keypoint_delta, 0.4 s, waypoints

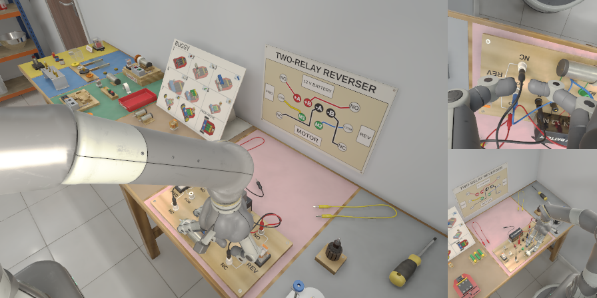R -10 630 358, 1 100 0, -80 0 60, 15, tips 0 -20 158, 30 125 157, 0 18 160, -30 125 157. Base. Camera 1553, -2 66 75, 100 3 0

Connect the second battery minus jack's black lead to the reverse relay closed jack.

R499500498489500508510500492t500506500i500500500m500492500r500501499 B500500500
